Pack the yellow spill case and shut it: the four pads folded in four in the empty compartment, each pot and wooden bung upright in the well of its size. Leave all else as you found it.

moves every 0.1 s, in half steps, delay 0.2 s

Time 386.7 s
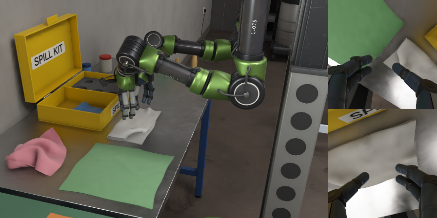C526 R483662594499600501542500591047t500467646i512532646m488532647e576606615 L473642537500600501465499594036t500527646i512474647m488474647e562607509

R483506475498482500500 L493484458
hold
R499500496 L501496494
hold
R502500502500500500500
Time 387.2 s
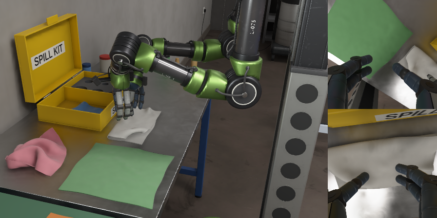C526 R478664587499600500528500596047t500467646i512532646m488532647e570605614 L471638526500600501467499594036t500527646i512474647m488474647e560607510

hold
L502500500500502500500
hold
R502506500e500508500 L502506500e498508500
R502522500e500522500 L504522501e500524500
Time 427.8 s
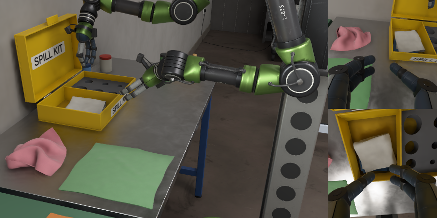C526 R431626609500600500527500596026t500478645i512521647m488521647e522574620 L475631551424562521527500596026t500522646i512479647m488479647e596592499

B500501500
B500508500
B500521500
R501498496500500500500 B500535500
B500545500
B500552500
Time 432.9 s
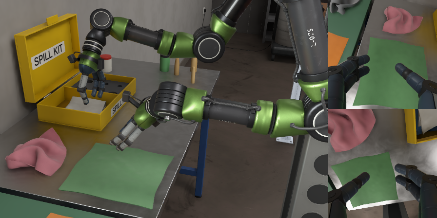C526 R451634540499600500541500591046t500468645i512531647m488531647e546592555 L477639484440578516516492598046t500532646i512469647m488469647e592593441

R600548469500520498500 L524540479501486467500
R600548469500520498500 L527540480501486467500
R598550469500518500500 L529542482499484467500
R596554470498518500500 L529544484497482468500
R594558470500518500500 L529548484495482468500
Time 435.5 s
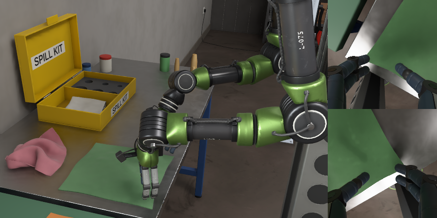C526 R506670522500600500572500570046t500468645i512531647m488531647e600599560 L495669473500600500475500597046t500532646i512469647m488469647e583596445

R501522504 L499524504
R501526504 L499526504
R500526502 L499528506
R500522502 L497524505
R500518502 L499518504
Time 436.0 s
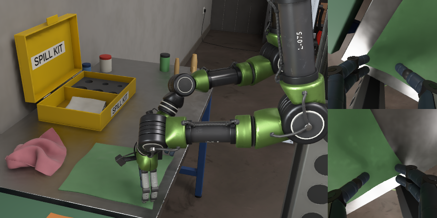C526 R506674523500600500572500570046t500468645i512531647m488531647e599599559 L494674473500600500475500597046t500532646i512469647m488469647e581597445

L500510502
L502506502
Ri500501500
hold
hold
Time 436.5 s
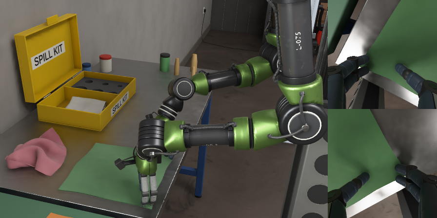C526 R505676523500600500572500570046t500468645i512531646m488531646e598599559 L494676474500600500475500597046t500532645i512469646m488469646e580597445

R500506498t500505500i500496500m500495500 L500506502t500495500i500505500m500505500
L501506504
R497506496 L501506506t500495500
R497506496t500505500i500496500m500495500 L501506506t500495500i500505500m500505500
R497506495t500505500i500496500m500495500 L501506506t500495500i500505500m500505500
R497506495t500505500i500496500 L501506506t500495500
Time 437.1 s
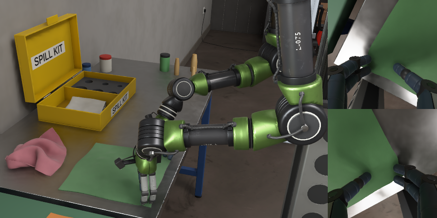C526 R505676522499600500572500570038t500472645i512527646m488527646e597599559 L493676475500600500475500597037t500527645i512473646m488473646e580597444

R497506496500502500500t500505500i500496500m500496500 L502506508t500495500i500504500m500504500
R497506496t500505500i500496500m500496500 L502506508t500495500i500504500m500504500
R497506496i500496500m500496500 L501506506t500495500i500504500m500504500
R497506496t500504500m500496500 L501506506t500495500i500504500m500504500
R497506496t500504501i500497501m500496501 L499504506t500495500i500504500m500504500
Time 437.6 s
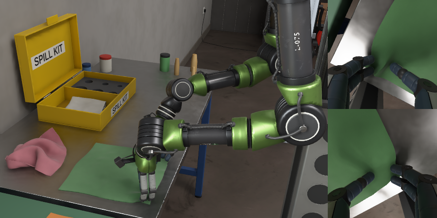C526 R504676521499600500572501569026t500478645i512521646m488521646e596600559 L493676477500600501475499597025t500521645i512479646m488479646e579597444

R497506496t500504501i500497501m500496501 L499504506
R497506496t500504500i500497500m500496500 L499504506t500496500i500504501m500503501
R497506496t500505500i500496500m500495500 L501506506t500496500m500503501
R497506496t500505500i500495500m500495500 L501504506t500496500i500504500m500504500
R497506496t500505500 L499506506t500496500i500505500m500505500
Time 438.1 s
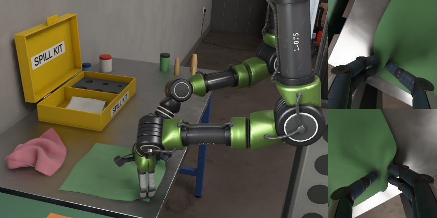C526 R503676520499600500572501569015t500484645i512517646m488515646e595600558 L493676478500600501475499597014t500516645i512484646m488484646e578597443

Rt500505500i500496500m500495500 Lt500496500m500504500
Rt500505500i500496500m500495500 Lt500496500i500504500m500504500
Rt500505500i500496500m500495500 Lt500496500i500504500m500504500
Rt500501500i500496500m500495500 Lt500496500i500504500m500504500
Rt500499500i500496500m500495500 Lt500501500i500504500m500504500
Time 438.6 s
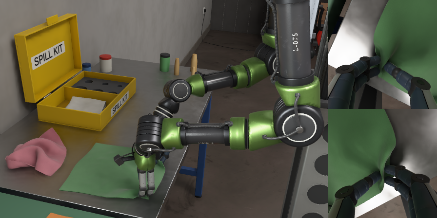C526 R502676519499600499572501569003t500489646i512511646m488508647e594600558 L493676479500600501475499597004t500511645i512490646m488490646e578597443

Ri500495500m500495500 Li500504500m500504500
Ri500495500m500494500 Li500504500m500505500
Ri500495500m500494500 Li500504500
Ri500494500 Li500504500m500504500
Ri500494499m500499499 Li500504500m500505500
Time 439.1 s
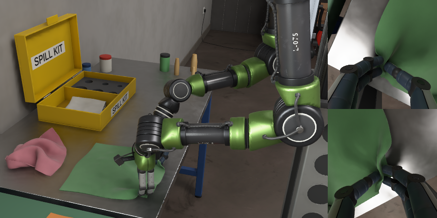C526 R502676519499600500572501569002t500486646i512506647m488504648e594600558 L493676479500600501475499597000t500513645i512496646m488495646e578597443

Rt500506498i500496498m500495498 Li500502500m500502500
Rt500516493i500489494m500487494 Lt500491496i500506497m500506497
Rt500525487i500483490m500480489 Lt500481491i500513493m500513493
Rt500527485i500480489m500478488 Lt500475487i500518490m500518490
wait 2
R504494501 L502490498
R504478501 L499476496
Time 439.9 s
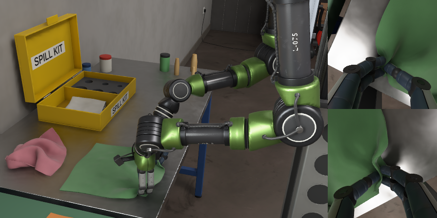C526 R502676519499600499572501569000t500487646i512504646m488503647e594600558 L493676479500600501475499597000t500511644i512498646m488498645e578597443

R504456501 L497452496
R504436501 L496434499
R507424503 L494422499
R507420503 L494420501
R503420505 L495420503
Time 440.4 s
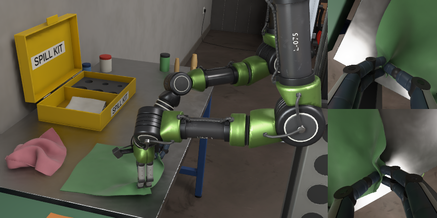C526 R502667520499600500572501569000t500487646i512504646m488503647e597600559 L492667479500600500475500597000t500511644i512498646m488498645e579597443

R502420508 L495420505
R499420513 L493420508
R497420515 L494420509
R495420517 L494420511
R493420518i500481490 L495420513
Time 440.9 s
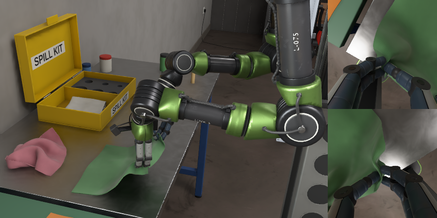C526 R502649522499600500572501569000t500487646i512504646m488503647e598599559 L490649480500600500475500597000t500511644i512498646m488499645e578597443

R493420518 L495420513
R495420515 L495420513
R495420515 L494420511
R497420515 L494420511
R497420515 L497420513
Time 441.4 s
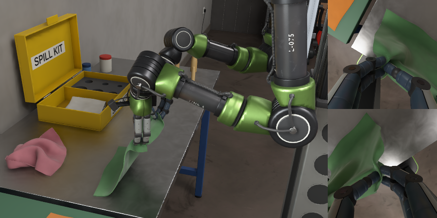C526 R501634525499600500572501569000t500487646i512504646m488503647e595600558 L489634483500600500475500597000t500511644i512498646m488499645e574598443

R497422515 L497422513
R497432513 L496432511
R500448510 L498448509
R501468506 L499468506
hold
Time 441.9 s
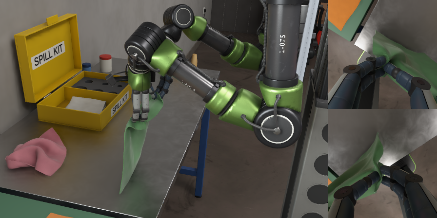C526 R500619527499600500572501569000t500487646i512504646m488503647e589600556 L487619485500600500475500597000t500511644i512498646m488499645e567600445

R502494502 L502494500
hold
hold
hold
hold
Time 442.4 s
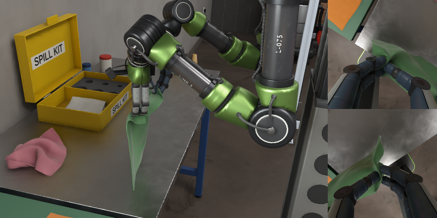C526 R500617528499600500572501569000t500487646i512504646m488503647e588600556 L488617486500600500475500597000t500511644i512498646m488499645e565600445

hold
hold
hold
hold
hold
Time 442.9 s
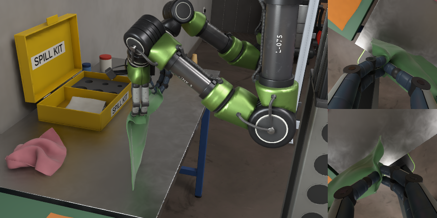C526 R500617528500600500572500569000t500487646i512504646m488503647e588600556 L487617486500600500475500597000t500511644i512498646m488499645e565600445

hold
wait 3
R502500500 L502500500
R496506501 L498508500
R488516502 L491518504
R477526507 L479528506
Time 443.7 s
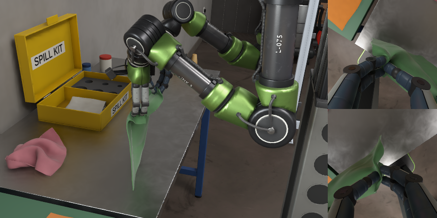C526 R500617528500600500572500569000t500487646i512504646m488503647e588600556 L487617486500600500475500597000t500511644i512498646m488499645e565600445

R465532509 L469534510
R456532513 L460534512
R452532514 L452532514
R450530514 L449530513
R450530514 L448530513
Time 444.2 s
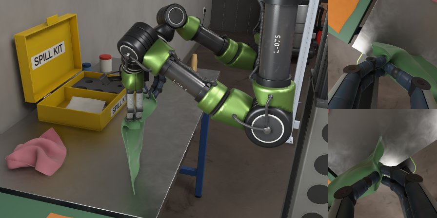C526 R492624530500600500572500569000t500487646i512504646m488503647e584600555 L481624488501600500475500597000t500511644i512498646m488499645e561600446

R452530516 L451532512
R454534516 L454534514
R456536513 L456538513
R456540513 L456538513
R456540513 L457540511
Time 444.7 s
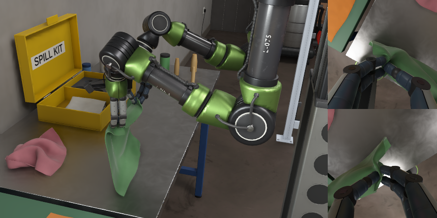C526 R482631533500600500572500569000t500487646i512504646m488503647e577600554 L470631491501600500475500597000t500511644i512498646m488499645e553600449

R458542513 L457542511
R460542512 L459544510
R460542512 L460542512
R460544512 L460542512
R460544512 L460542512
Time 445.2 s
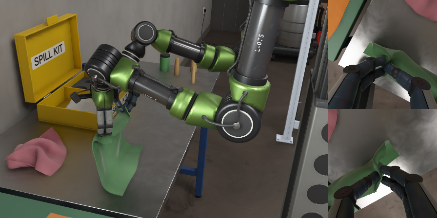C526 R472640535500600500572500569000t500487646i512504646m488503647e570599554 L461640493501600500475500597000t500511644i512498646m488499645e546600451

R460544512 L459544510
R462542512 L461542510
R468536511 L467538509
R475528509 L475528507
R487516507 L487516505
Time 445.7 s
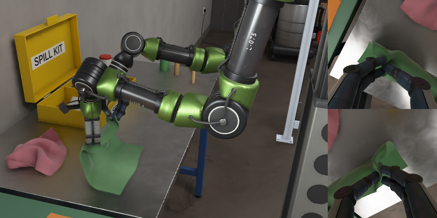C526 R464649538500600500572500569000t500487646i512504646m488503647e563598554 L452649496501600500475500597000t500511644i512498646m488499645e539599453

R495506503 L494506501
hold
hold
hold
R510504498 L512504498
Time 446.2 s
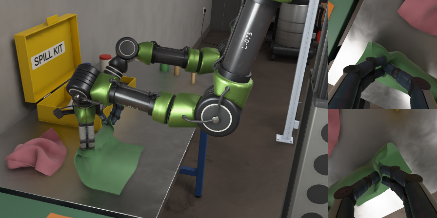C526 R462651539500600500572500569000t500487646i512504646m488503647e561598554 L450651496500600500475500597000t500511644i512498646m488499645e537599454

R518510498 L522510496
R532518495 L537516490
R542522493 L547522488
R547528492 L554526485
R547528490 L554528485
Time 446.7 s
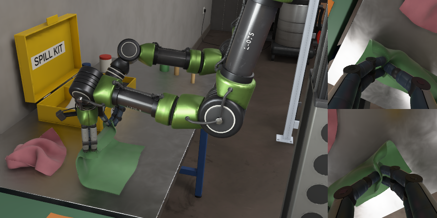C526 R465654538500600500572500569000t500487646i512504646m488503647e565599554 L454654495500600500475500597000t500511644i512498646m488499645e542600452

R547530490 L554528485
R547528490 L552528485
R547528490 L552528485
R549528490 L550526486
R547528490 L550528486
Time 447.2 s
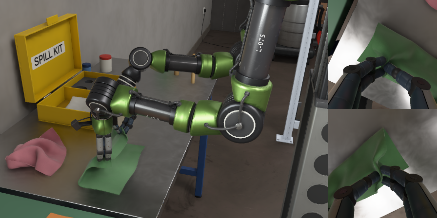C526 R474659536499600500572501569000t500487646i512504646m488503647e574600554 L464659493500600501475500597000t500511644i512498646m488499645e552600449

R543530491 L546530486
R531534493 L535534491
R520538496 L521538494
R506538499 L508538498
R496536499 L496536503
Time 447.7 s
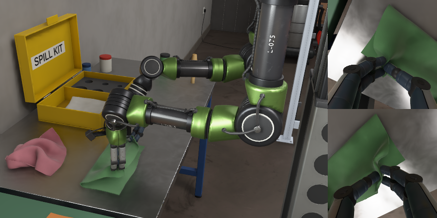C526 R482665534499600500572501569000t500487646i512504646m488503647e581600554 L473666490500600501476500597000t500511644i512498645m488499645e559600447

R490532500 L491532506
R486528501 L487528507
R484524501 L485524507
R482520502 L486520509
R486516501 L488516509
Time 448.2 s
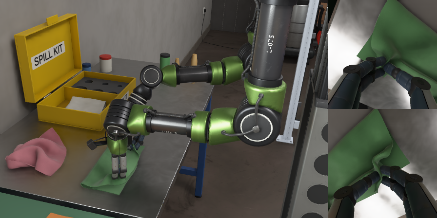C526 R480673533500600500572500569000t500487646i512504646m488503647e577600554 L472673491500600500475500597000t500511644i512498646m488499645e557600448

R488512500 L489512508
hold
R498504500
hold
hold
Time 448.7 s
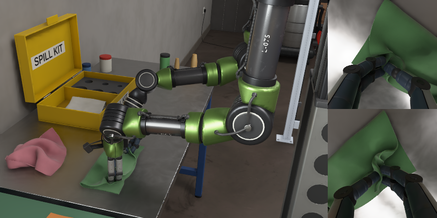C526 R478675534499600500572501569000t500487646i512504646m488503647e574600554 L470676493500600500475500597000t500511644i512498646m488499645e554600449

R502502502t500526486i500482490m500479489 L502502498t500478488i500516491m500516491
R505502503t500516492i500492495m500490494 L503502495t500487493i500506495m500505495
R507502505t500497498i500512500m500511499 L503502493t500506499i500486500m500486500
R508502507t500483500i500519501m500524500 L505502493t500520501i500474501m500474501
R509502506t500479501i500527501m500524500 L504500491t500524502i500475502m500475502
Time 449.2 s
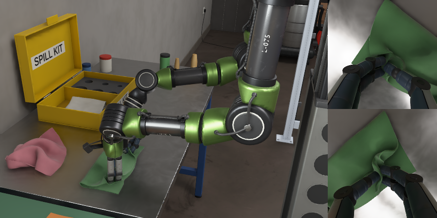C526 R478675534499600500572501569004t500487644i512508646m488507646e575600554 L469676492500600500476500597001t500512643i512493644m488494644e554600449

R508500507t500478501m500523500 L505498493t500521502i500476501m500476501
R509500504t500484500i500515499m500517499 L505500493t500514501i500482501m500482501
R507500505t500489500i500505500m500508500 L505500493t500509500i500486500m500486500
R507500505i500501500m500501500 L504500491t500506500i500490500m500490500
R507500505t500504500i500496500m500495500 Lt500497500i500501500m500502500
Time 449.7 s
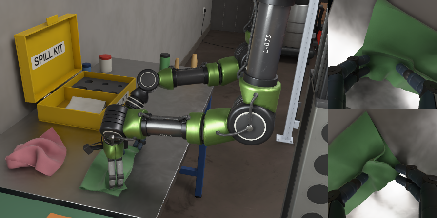C526 R479676535499600500572501569054t500462645i512532646m488534646e576600554 L470676491500600500475500597054t500537645i512465646m488465646e555601448

R507500505t500516498i500489498m500488499 L503500493t500486498i500512499m500512499
R507500505t500527494i500482496m500482496 L503500493t500476495i500521497m500521497
R507500505t500526492i500482495m500482495 L505500493t500474492i500522495m500522495
R505500505t500515496i500488497m500488497 L505500493t500483495i500516497m500515497
R507498505t500503501i500495500m500496500 L503498493t500495500i500507500m500507500
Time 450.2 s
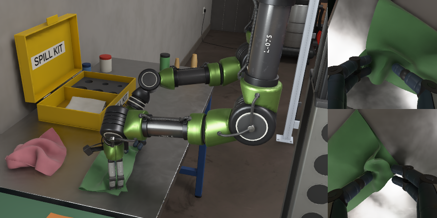C526 R480676536500600500572500569017t500483641i512517643m488518643e577600554 L470676489500600500475500597019t500517641i512480644m488480644e555601448

R507498505t500496504i500500502m500501502 L503498493t500517506i500488504m500488504
Rt500494504i500502503m500502503 Lt500522506i500482504m500482504
Rt500495503i500502502m500502502
Ri500502502m500501502 Li500489501m500489501
Rt500498501m500501501 Lt500505501i500492501m500493501
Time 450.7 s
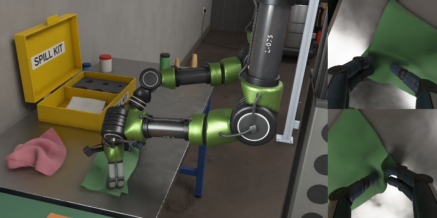C526 R481676537499600500572500569014t500483643i512514645m488515645e578600554 L471676488500600500475500597037t500528645i512474646m488474646e556600448

Rt500498501 Lt500504501m500494501
Lt500502501i500495501
hold
Rm500501501 Lt500501500
Rt500499501
Ri500501500
Lm500498500
Li500498500
R502500502t500496500i500505501m500504500 Lt500501500m500499500
R505500503t500491500i500511501m500510500
Rt500488500i500514500m500514500
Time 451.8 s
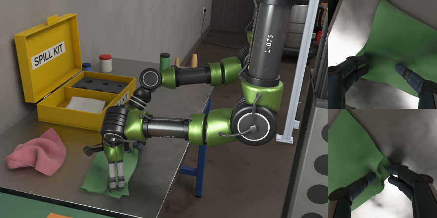C526 R481676537499600500572500569021t500480645i512517646m488518647e578600554 L471676488500600500475500597047t500532646i512468646m488468646e556600448

R507500505t500489500i500512500 Lm500500501
Rt500491500 Li500499501
R507500505t500494500
hold
R505498503
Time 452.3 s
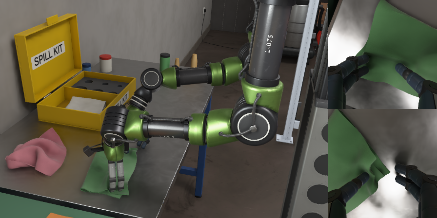C526 R482676538499600500572501569048t500466645i512531647m488531647e579600555 L471676488500600500475500597047t500532645i512468647m488468647e556600448

hold
R502500502
R502500502t500501500 Li500499500m500500499
hold
Rt500502500
Rt500502500
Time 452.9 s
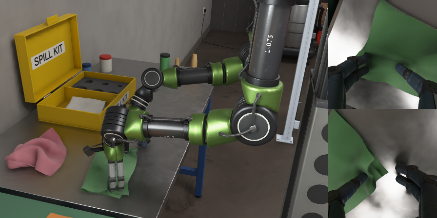C526 R482676538499600500572501569050t500465645i512532647m488532647e579600555 L471676488500600500475500597047t500533645i512469647m488469646e556600448

Rt500503500 Lt500500501
Rt500501500i500502500m500502500 Lt500500501m500500501
R502490500t500497500i500504500m500504500 L502490500t500499500
R502478500 L502476500t500500499m500501501
R502462498500496500500t500496500 L502450498500500502500
R500448498500492500500t500499500 L499426496501500504500i500501500
R493444487500484500500 L495414485502502510500
